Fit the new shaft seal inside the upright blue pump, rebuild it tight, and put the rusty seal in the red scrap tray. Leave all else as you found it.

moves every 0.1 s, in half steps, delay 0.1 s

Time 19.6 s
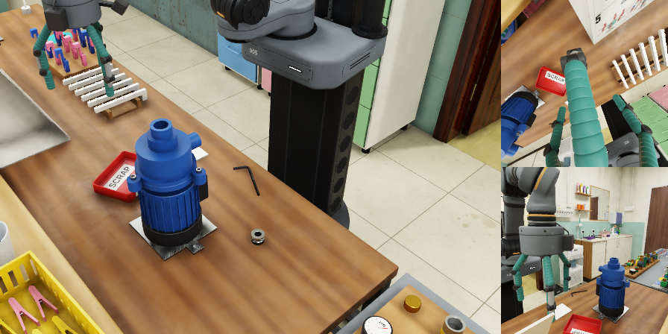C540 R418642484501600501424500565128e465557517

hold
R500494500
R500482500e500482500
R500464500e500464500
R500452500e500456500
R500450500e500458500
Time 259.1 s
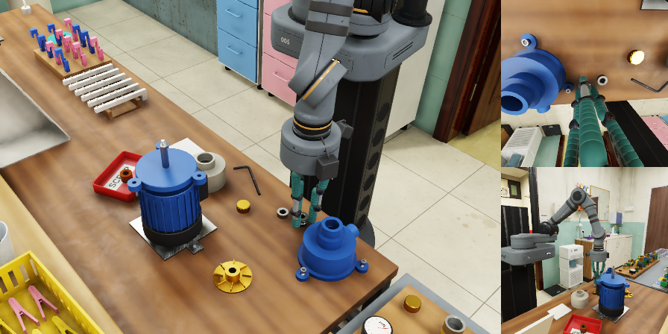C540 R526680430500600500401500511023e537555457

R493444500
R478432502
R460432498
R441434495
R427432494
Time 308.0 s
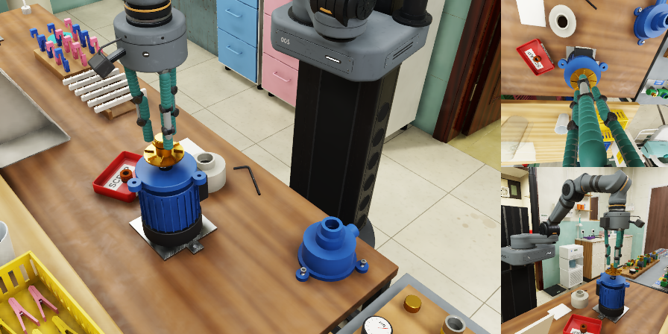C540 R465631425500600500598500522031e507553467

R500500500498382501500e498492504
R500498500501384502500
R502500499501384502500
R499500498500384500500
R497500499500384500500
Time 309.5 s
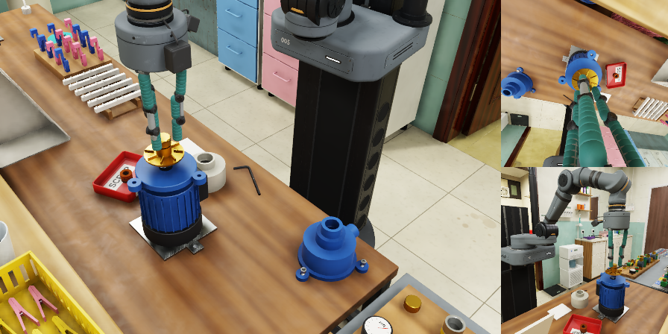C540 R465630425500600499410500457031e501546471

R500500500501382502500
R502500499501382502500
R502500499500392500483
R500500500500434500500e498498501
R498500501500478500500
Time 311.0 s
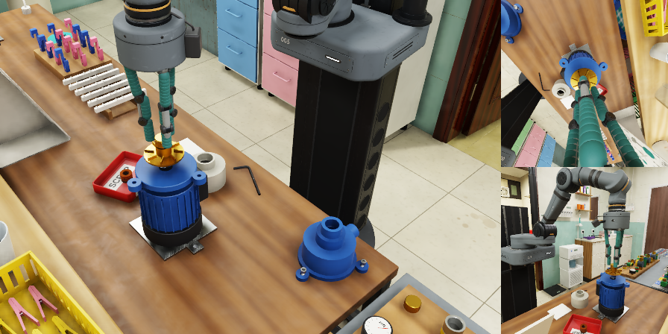C540 R465630425500600500433500426024e500545471

R501500497499618498500
R501500497498618497500
R501500497498618497500
R501500497498618497500e512510493
R501500497499620498500
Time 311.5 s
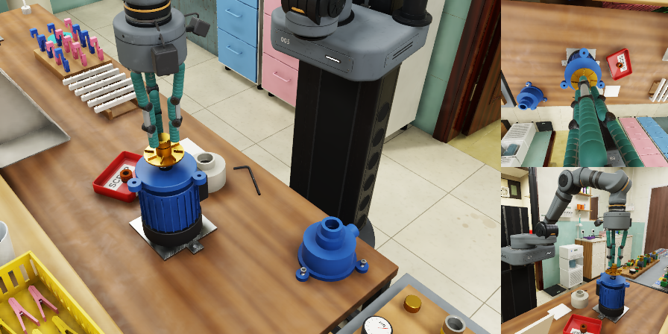C540 R465631425500600500404500529025e503547469

R501500497499618498500
R501500497497618499500
R501500497499618498500
R501500497499618498500
R501500497499618498500
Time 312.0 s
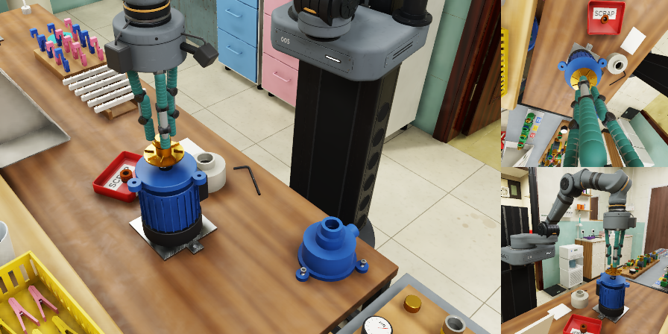C540 R465631425500600500484500599024e505550468

R501500497499618498500
R501500497499616498500
R501500497499618498500e510516497
R502500499499618498500
R502500499499618498500
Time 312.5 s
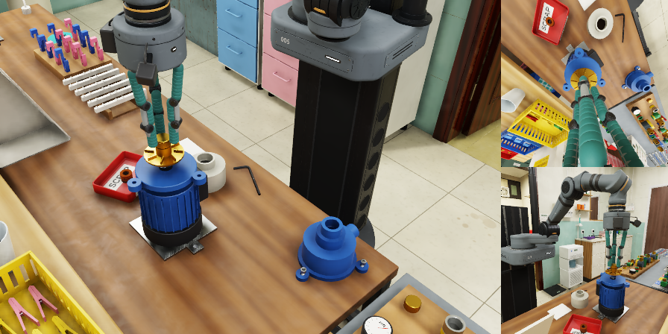C540 R465631425500600500582500557024e506553467

R502500499499618498500
R502500499499618498500
R502500499499616498500
R502500499499616498500
R502500499499610498500e501518495
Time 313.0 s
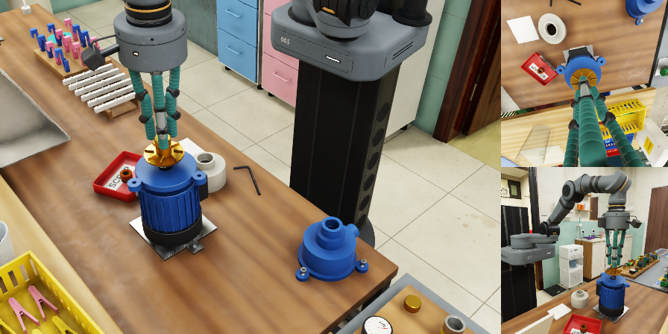C540 R465631425499600500587500450024e508556466

R502500499499566498500
R502500499499522498500
hold
R502500499499500498500
R502500499499500498510
R502500499499500498506
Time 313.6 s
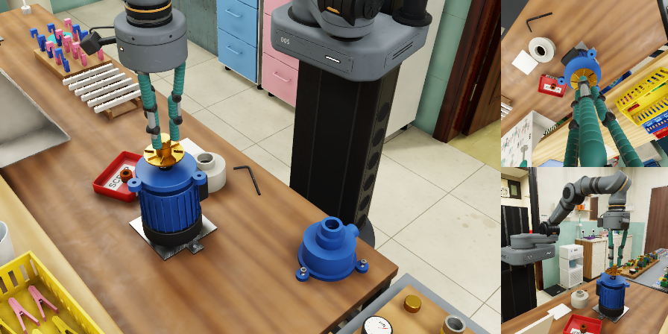C540 R465631425500600500568500427024e508558466

hold
hold
hold
R498500501500502500500
R498500501500496500500
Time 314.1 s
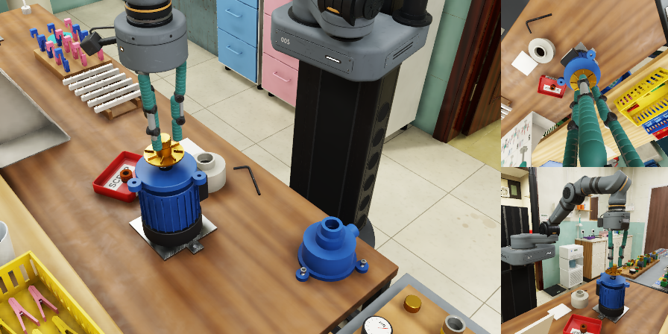C540 R465631425500600499568499427031e508558466

R500500500500452500500
R500500500501406502500
R498500501501386502500
R500500500499384503500
R500500500498384501500
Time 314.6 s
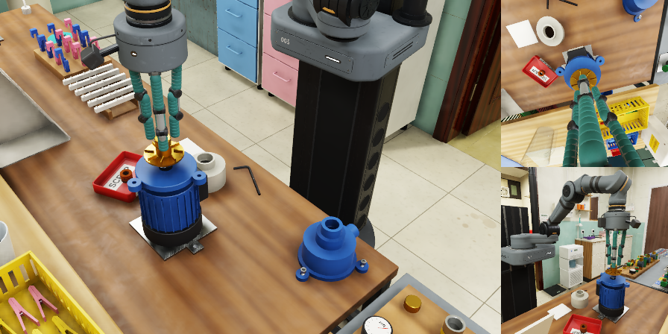C540 R465631425500600500599500488031e507554467

R502498499501384502500
R500500500501384502500
R500500500500384500500e497496502
R500500500500382500500
R500500500499382503500
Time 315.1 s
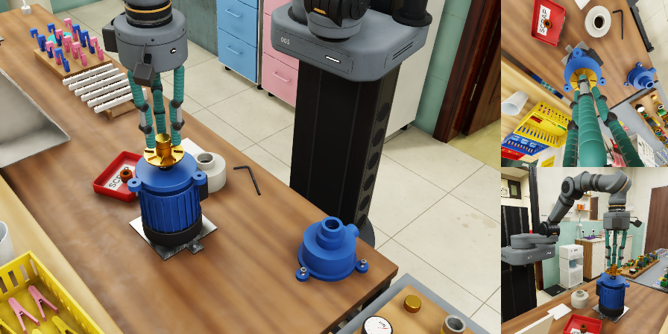C540 R465631425500600499555500584031e506552467

R500500500499384503500
R500500500501384502500
R500500500501384502500
R500500500500384500500
R500500500500384500500
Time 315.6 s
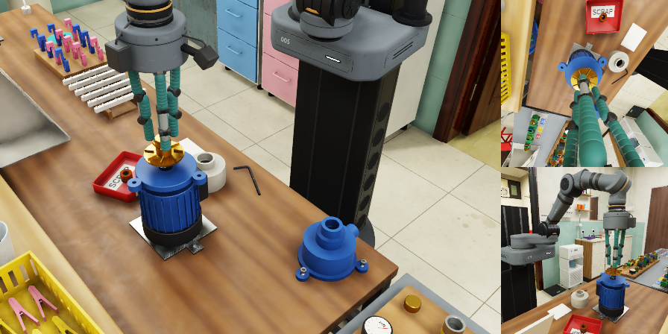C540 R465631425500600499448501586031e504548469

R500500500501382502500
R500500500501384502500
R500500500501384502500
R498500501500384500500
R500500500500384500500e492500502
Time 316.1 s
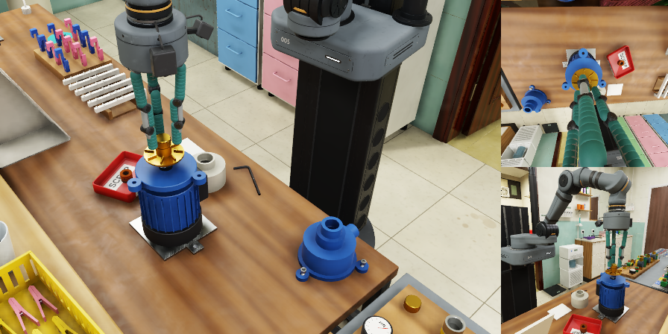C540 R465631425500600499400500491031e502546470

R500500500501384502500
R502500499501382502500
R500500500501384502500
R497500499498392501483
R500500500500434500500
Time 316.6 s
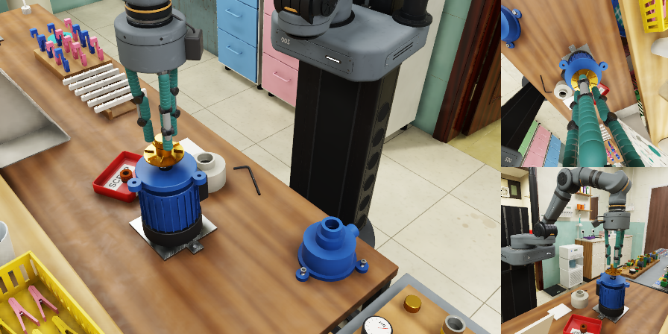C540 R465631425500600499464499407031e499545472

R500500500500476500500
hold
R501500497
hold
hold
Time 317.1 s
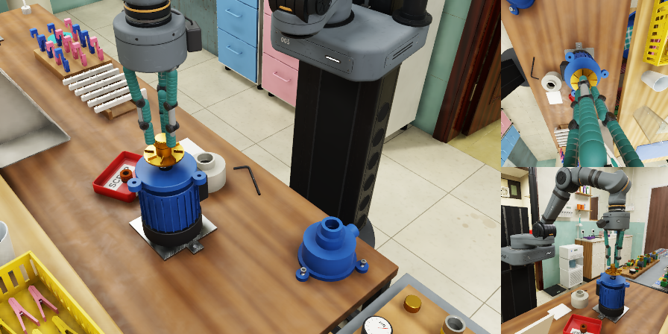C540 R465631425500600499484499401025e499545472

hold
R501500497500510500500
R501500497499552498500
R501500497499594498500
R501500497499614498500
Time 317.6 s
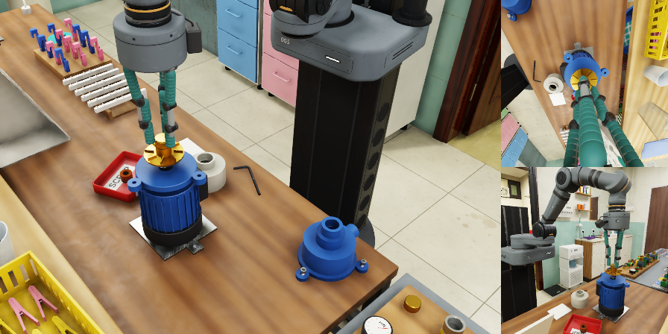C540 R465631425500600500458500409025e500545472

R501500497499620498500
R501500497499618498500
R501500497499618498500e514508492
R501500497499618498500
R501500497499618498500
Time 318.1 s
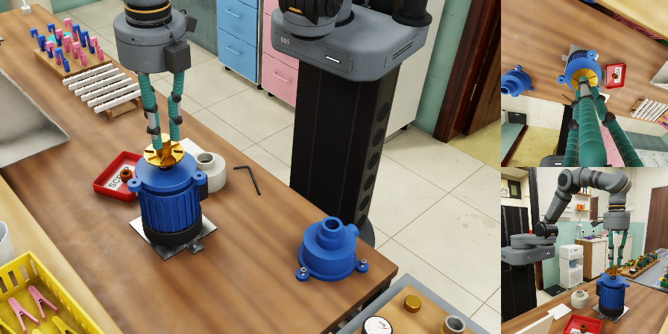C540 R465631425500600500400500498024e502547469

R501500497499618498500
R501500497499618498500
R501500497499618498500
R502500499496618498500
R502500499497618499500
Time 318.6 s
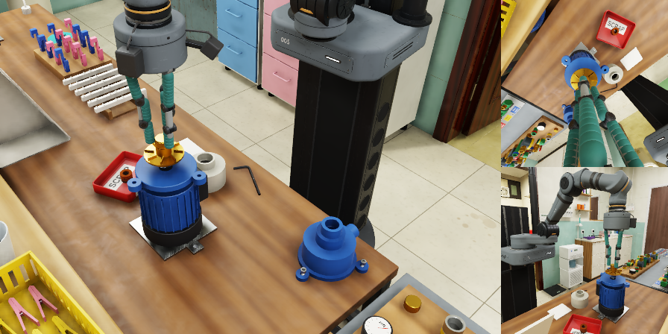C540 R465631425500600500454500589024e504549468

R502500499499618498500e510514494
R502500499499616498500
R502500499499616498500
R502500499499616498500
R502500499498616497500
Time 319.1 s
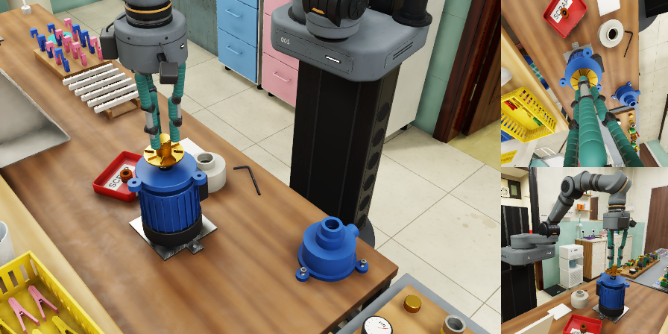C540 R465631425499600500560501580024e507552467

R502500499498618497500
R502500499498616497500
R502500499498618497500e502518496
R502500499498618497500
R502498499499616498500
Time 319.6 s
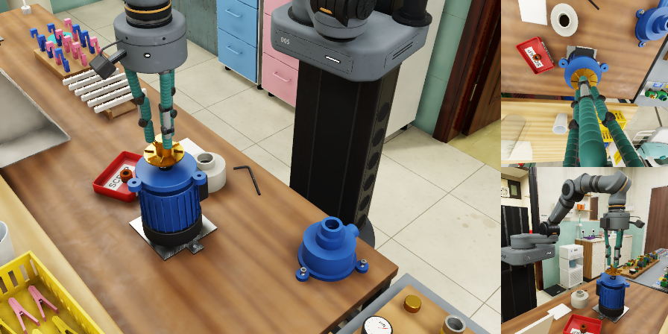C540 R465631425500600499598500480024e508556466

R502498499499608498500
R502498499499568498500
R502498499499524498500
hold
hold
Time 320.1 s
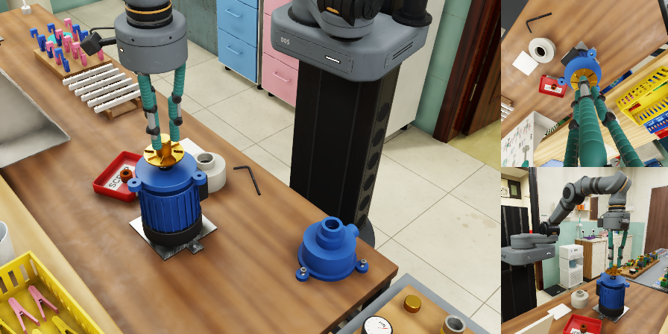C540 R465631425499600500567500426024e508557466

R502498499499498498510
R502498499499498498507
hold
hold
hold
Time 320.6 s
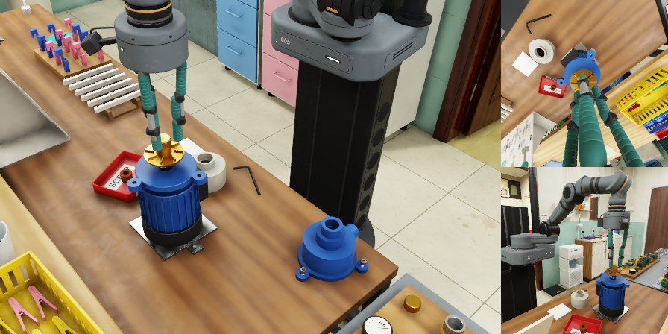C540 R465631425500600499567499426032e508557466

R498502501500502500500
R500502500500496500500
R500500500500454500500
R500500500499408503500
R500500500499388503500
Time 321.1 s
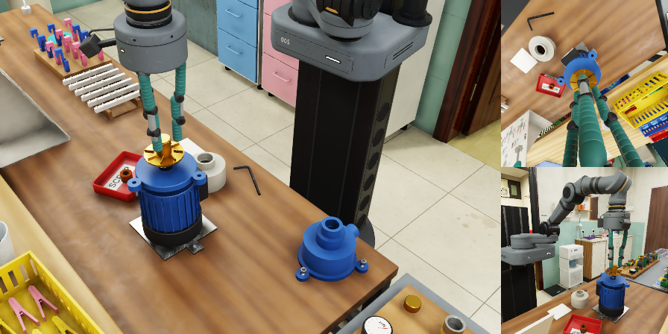C540 R465631425500600499583499445032e508556466

R500498500501384502500
R499498498501382502500e497496499
R499500498500382500500
R500500500500384500500
R498500501499382503500
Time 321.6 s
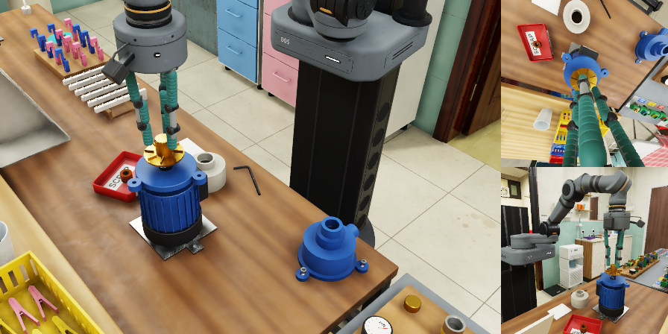C540 R465631425500600500586500550032e506553467

R500500500499384503500
R503500501501384502500
R500500500501384502500
R497500499500382500500
R500500500500384500500
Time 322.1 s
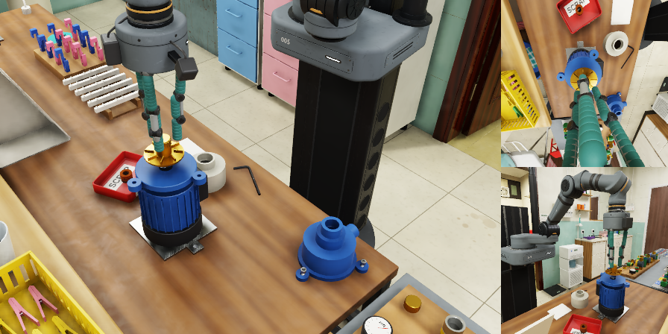C540 R465631425500600499492501600032e505549468

R500500500500384500500
R500500500501382502500
R500500500501384502500
R500500500500384500500
R500500500500384500500e495498503
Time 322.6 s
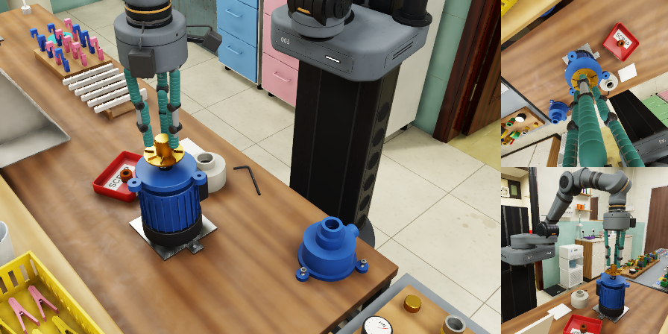C540 R465631425500600500407500536032e502547470

R500500500501384502500
R502500499501384502500
R500500500500384500500
R498500501500384500500
R500500500499384503500
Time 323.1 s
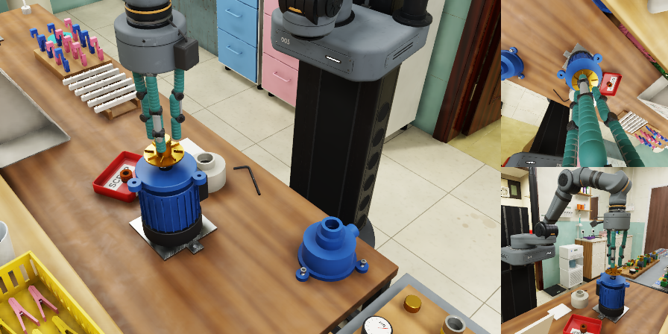C540 R465631425500600500427500432032e500546471

R502500499499392503482
R501500502500432500500
R498500501
hold
hold
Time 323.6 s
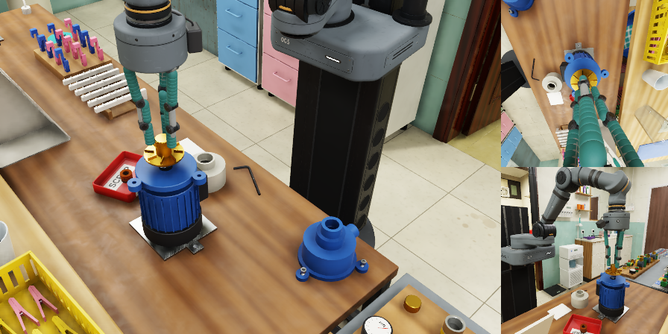C540 R465631425500600499481499402026e499545472

R501500497500500500500
hold
hold
R501500497500508500500
R501500497500550500500
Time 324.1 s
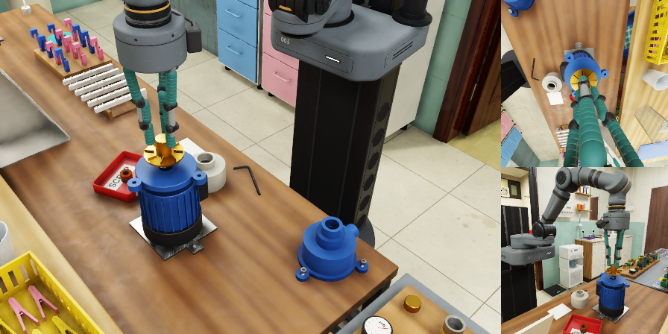C540 R465631425500600499481499402025e499545472

R501500497499596498500
R500500500500484500500
R502500499
hold
hold
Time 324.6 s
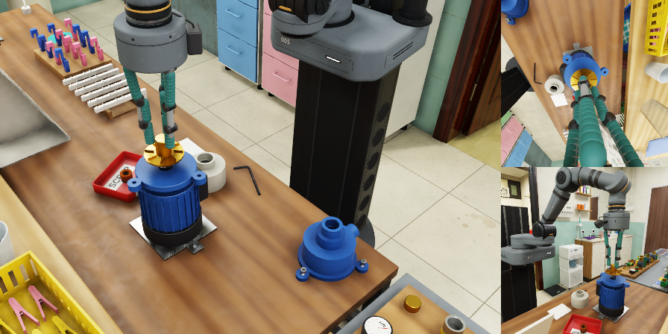C540 R465631425500600499473499404025e499545472

hold
R500500500500500500510
hold
hold
hold
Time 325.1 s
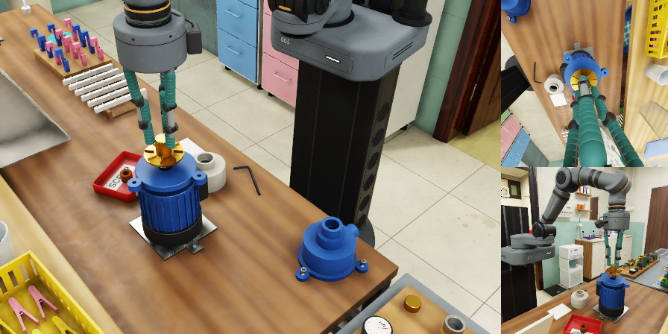C540 R465631425500600499474499403032e499545472

R500496500500502500479
R501474502
R502452508500508500520
R511458531500536500500
R523480554502566499500
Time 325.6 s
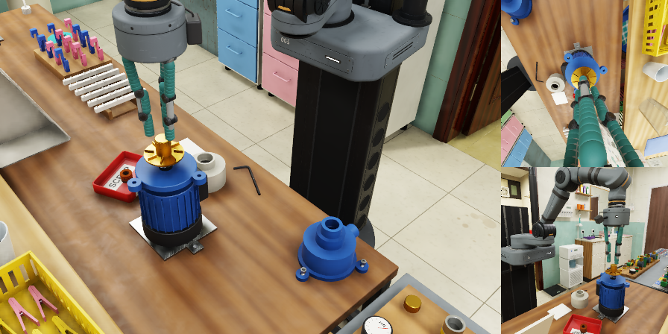C540 R465624426500600499467499405028e501542476

R530506570502584499500
R532526577502592499500
R529548573501588497500e544482532
R526566568502582499500
R527574561502576499500
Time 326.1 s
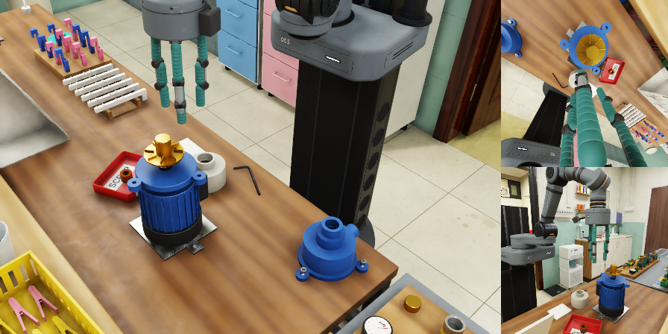C540 R473631446500600499409500458054e512536486

R524576556502568499500
R517580548502556499500
R514584536503542501500
R508580518501524502500
R504572507
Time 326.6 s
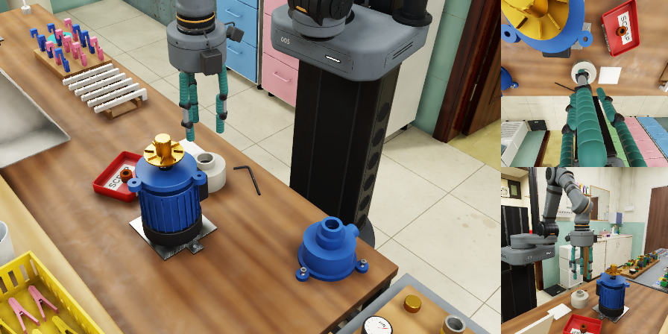C540 R478653458500600500400500510054e510538484

R499554503500502500500
R498536501
R500520500
R502512499
hold
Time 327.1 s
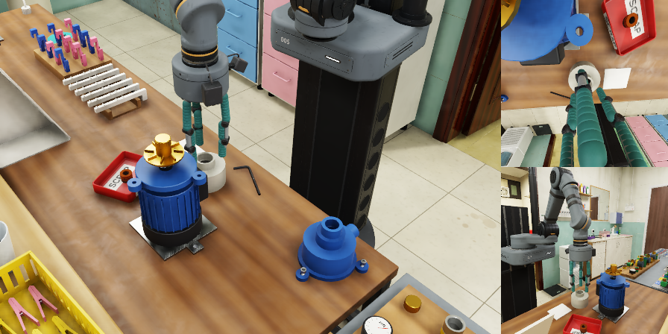C540 R479665459500600500401500512054e505542479

R500502500
hold
hold
R498508501
R496518505
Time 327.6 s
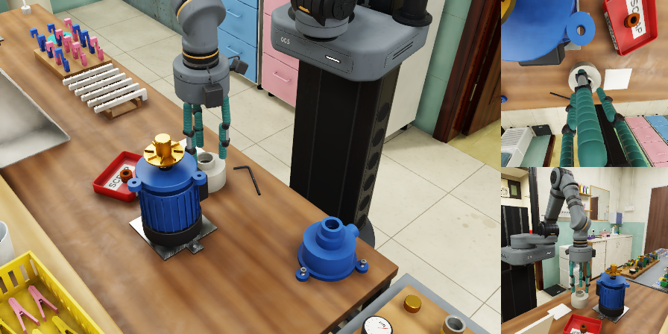C540 R479666459500600500401500512054e504543479

R498520504
R498516501
R500508500
hold
R500500500
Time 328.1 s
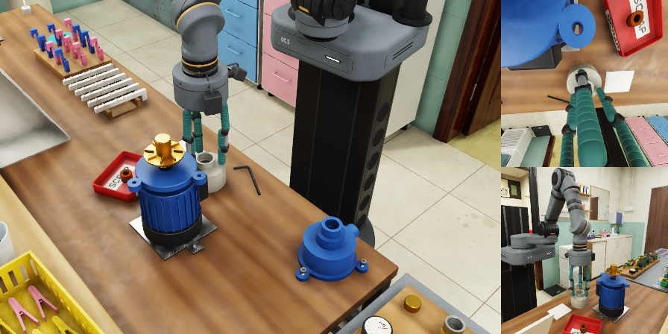C540 R478669459500600500401500512054e502545478

R500500500500500500478
hold
hold
hold
hold
hold
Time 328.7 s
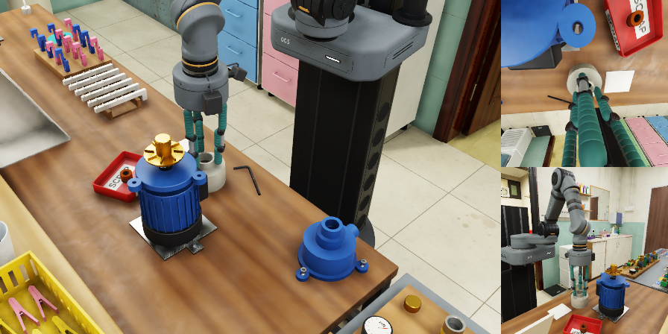C540 R478669459500600500401500512038e502545478

hold
hold
hold
hold
R500470500
R499438498
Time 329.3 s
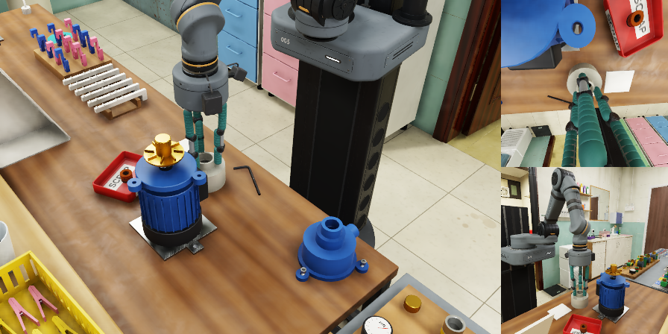C540 R478667459500600500401500512038e503543479

R500418496
R498408492
R495400487
R493394481
R491394473
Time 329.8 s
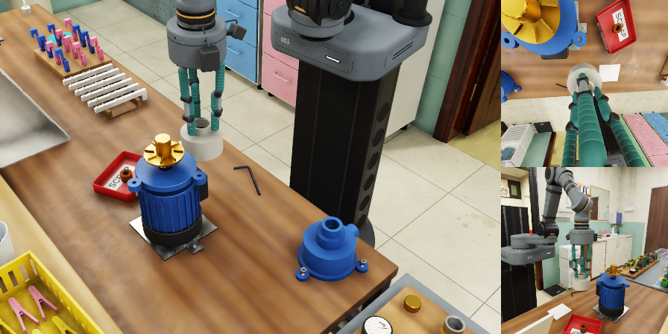C540 R477641456500600500401500512038e515535489

R489398465
R481404453
R475412438
R471432424
R467452413
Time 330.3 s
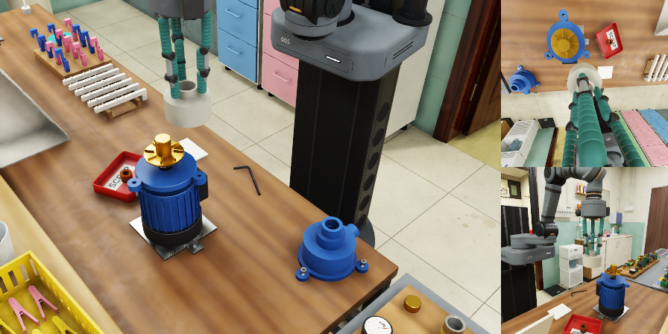C540 R472616442500600501401500512038e511536485

R464480408
R467506413
R478526443
R492534479
R501526497
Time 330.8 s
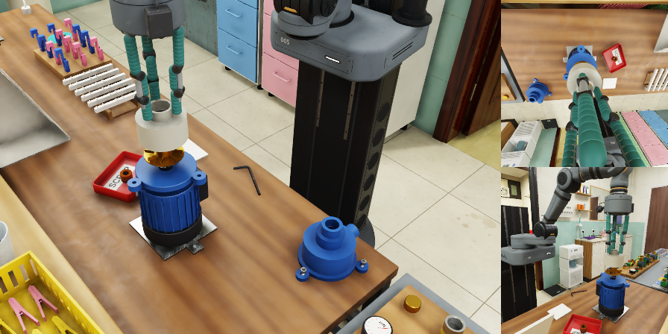C540 R465618425500600501401500512038e501545471

R500514500
R497508499
hold
hold
R503498501
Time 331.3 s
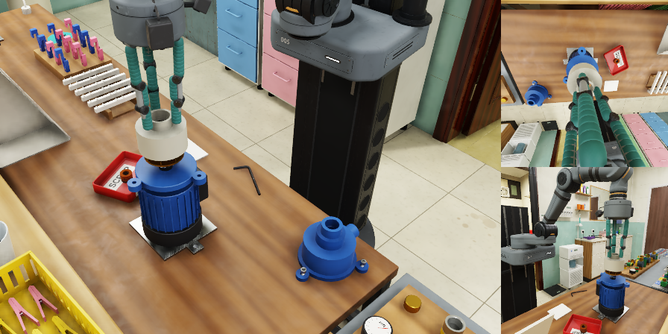C540 R465620425500600500401500512038e501545471

hold
R500504500
R500510500
R500512500
R500512500
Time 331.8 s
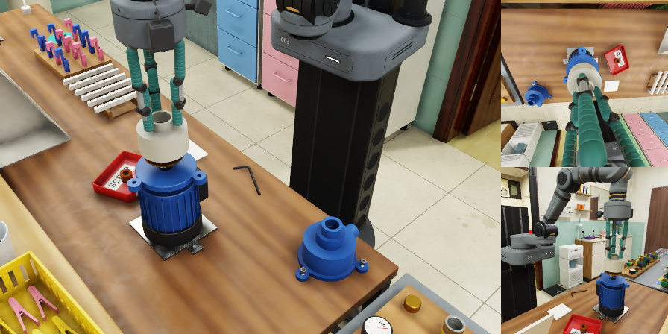C540 R465622425500600500401500512038e501545471

R501510502
R501510502e507504496
R500510500
R502510499
R500510500
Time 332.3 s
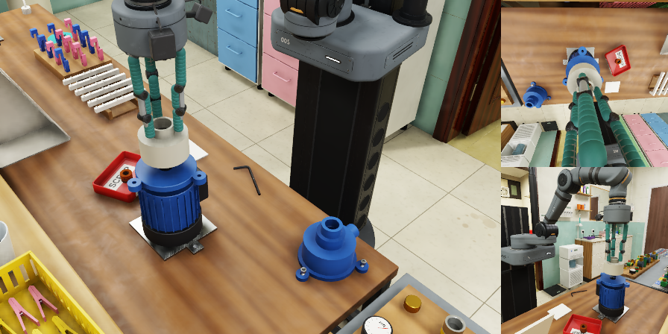C540 R465625425500600500401500512038e502546471

R498510501
R498510501
R500512500
R500512500
R500510500
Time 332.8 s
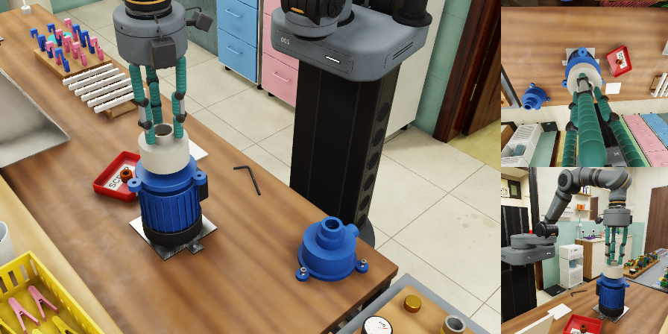C540 R465628425500600500401500512038e502546470

R500510500
R500510500
R502510499
R500512500
R500512500
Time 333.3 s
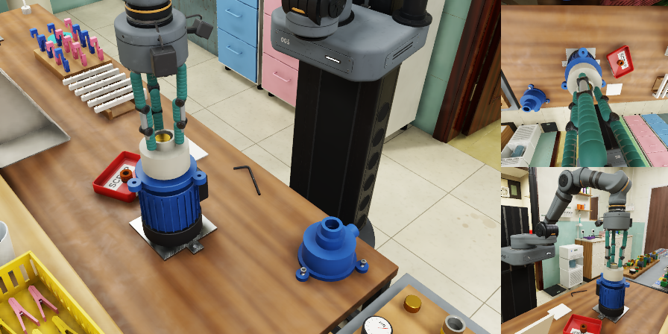C540 R465632425500600500401500512038e502547470

R500510500
R500510500
R500500500
hold
hold
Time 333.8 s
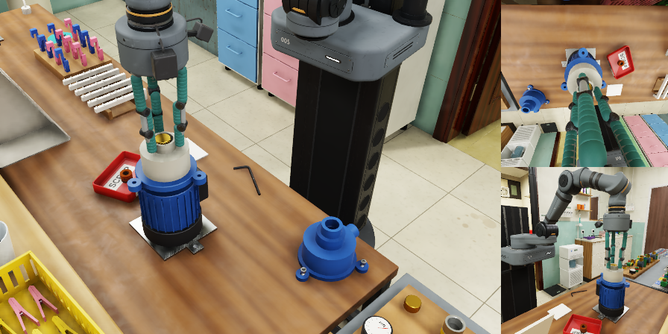C540 R465632425500600500401500512038e502547470

hold
hold
hold
R500500500500500500516
hold
hold
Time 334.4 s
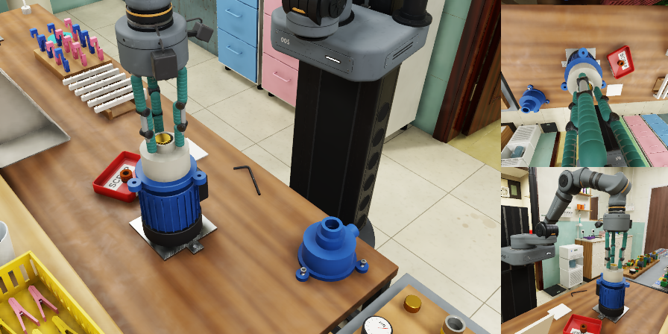C540 R465632425500600500401500512042e502547470

hold
hold
hold
R500492500500498500478
R502466499
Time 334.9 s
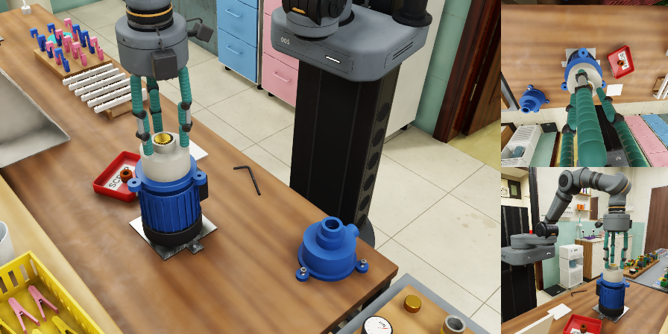C540 R465631425500600500401500511054e502547470

R514448496500500500500
R547460489500500500505
R578486482
R597512475
R601528475
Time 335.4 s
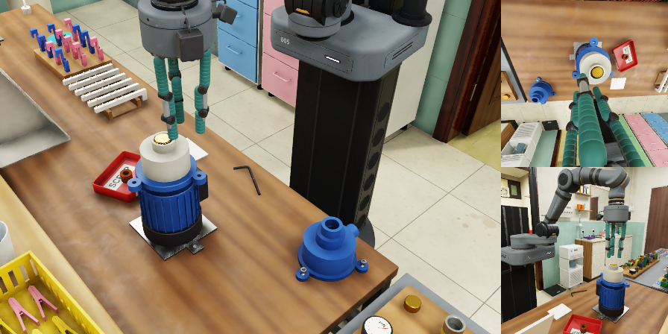C540 R480625421499600500401499511044e512543471

R600536476
R595538476
R595540476
R600544476
R598544477499500498500
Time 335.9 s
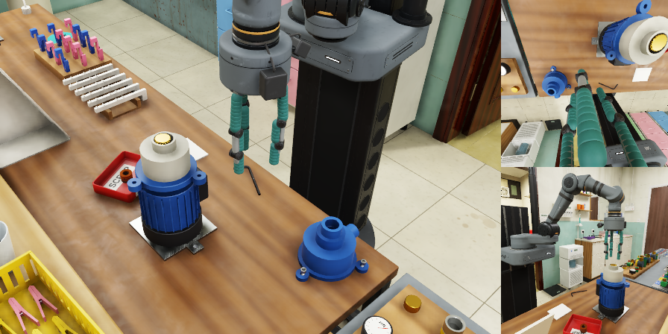C540 R507636415499600500401499511054e528543467

R596542478
R597542475
R593544477
R579550481
R559554486
